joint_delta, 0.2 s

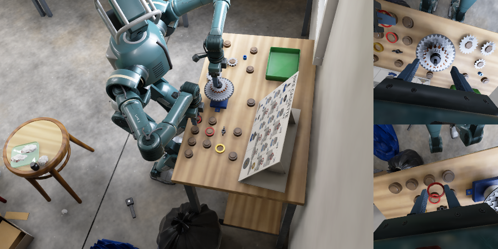R joints 101 53 -101 136 -86 84 -100, 310 -174 83, -1 0 -100, -3 100 0, 41. L joints 112 17 -96 104 -70 86 -93, 376 2 175, 1 0 -100, -3 100 0, 79. Torso joints 331. Base. Camera 691 -1012 1462, -25 48 -84, 95 27 -13

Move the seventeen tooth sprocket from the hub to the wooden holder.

R460538469518434480485490 L469499476517461469513500
